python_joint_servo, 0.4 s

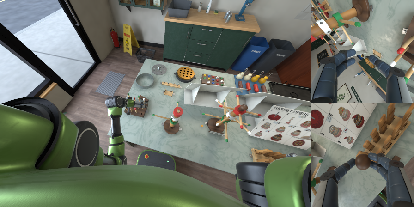R joints 88 25 80 68 -107 70, 269 -757 214, 51 -19 -84, -75 -57 -33, 28, tips 0 -23 145, 12 22 146, -12 23 146. L joints 18 -12 125 22 -86 -105, 460 174 213, 35 -79 -50, 38 60 -70, 30, tips 0 24 145, 12 -24 147, -12 -23 146. Torso joints 729. Base. Camera 97 11 898, 49 10 -86, 20 -98 0
right.servo_j([1.533, 0.435, 1.397, 1.178, -1.865, 1.226])
right.gripper.move(0.028)
right.move_thumb(0.000, -0.023, 0.145)
right.move_index(0.012, 0.022, 0.146)
right.move_middle(-0.012, 0.023, 0.146)
left.servo_j([0.317, -0.210, 2.177, 0.379, -1.508, -1.828])
left.gripper.move(0.030)
left.move_thumb(0.000, 0.024, 0.145)
left.move_index(0.012, -0.024, 0.147)
left.move_middle(-0.012, -0.023, 0.146)
torso.move(0.729)
base.move(0.000, 0.000, 0.000)

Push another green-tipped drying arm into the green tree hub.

right.servo_j([1.533, 0.435, 1.396, 1.178, -1.865, 1.226])
right.gripper.move(0.013)
right.move_thumb(0.000, -0.003, 0.137)
right.move_index(0.012, 0.008, 0.142)
right.move_middle(-0.012, 0.006, 0.141)
left.servo_j([0.533, -0.077, 1.926, 0.680, -1.750, -1.415])
